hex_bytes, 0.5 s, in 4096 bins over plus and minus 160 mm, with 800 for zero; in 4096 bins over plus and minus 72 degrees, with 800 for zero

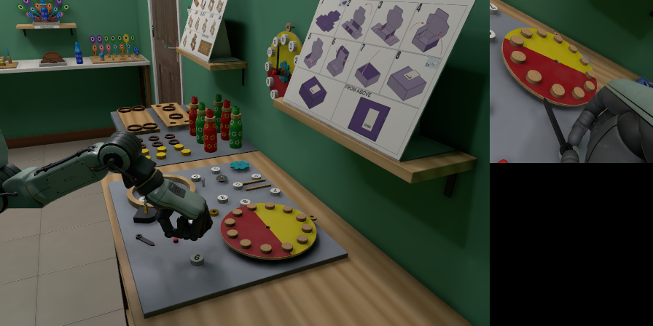R -125 543 755, 0 100 2, 100 0 0, 1, tips 22 40 129, 25 68 131, 8 53 80, -14 50 70. Base. Camera 610, 1 42 91, 100 -2 0

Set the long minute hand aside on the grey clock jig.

44A7F493C7FE7F99D5FFF800800800800800800800800800800800800800800800
